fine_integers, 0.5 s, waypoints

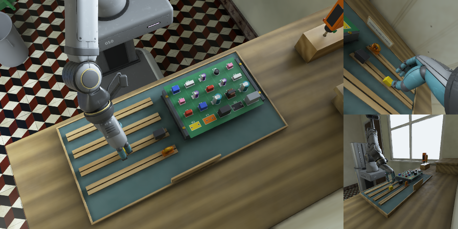R 533 -136 80, 0 0 -100, 100 1 0, 22, tips 13 22 104, 20 57 105, 5 56 105. Base. Camera 778 -122 796, -34 17 -92, 44 90 1
53332,-13564,8037,22120,22303,-30,2189,1277,2200,10424,2020,5652,10538,483,5646,10525,0,0,0

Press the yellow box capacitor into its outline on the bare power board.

53304,-13550,4522,22020,22396,-32,2157,1283,2305,10424,2018,5499,10539,535,5492,10526,-1,-9,-3
